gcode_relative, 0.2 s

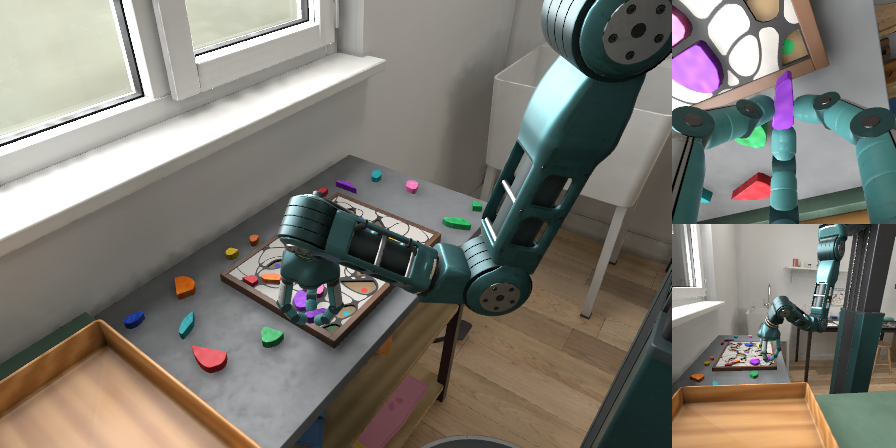R 372 137 848, 3 2 -100, -59 81 0, 14, tips 0 -16 153, 14 8 153, -13 7 152. Base. Camera -17 576 1447, 49 -65 -58, -80 -60 -1

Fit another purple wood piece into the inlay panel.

G91 G1 X36.9 Y-17.2 Z7.1 A3.1 B-5.4 C-14.4 S0.0
